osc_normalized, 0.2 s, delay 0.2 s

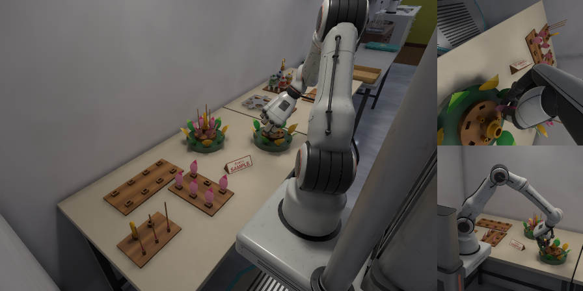R 417 -399 101, 49 -21 -84, -4 96 -26, 0, tips 22 53 177, 34 75 179, 9 75 178, -15 61 79, -31 59 72. Base. Camera -41 508 698, 53 -62 -57, -76 -65 -1

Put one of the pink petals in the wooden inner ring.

[0.000, 0.000, 0.000, 0.000, 0.000, 0.000, 0.83, 0.000, -0.032, -0.001, -0.001, 0.044, 0.000, 0.001, 0.049, 0.000, 0.002, -0.016, 0.021, 0.000, -0.009, 0.014, 0.000, 0.000, 0.000]
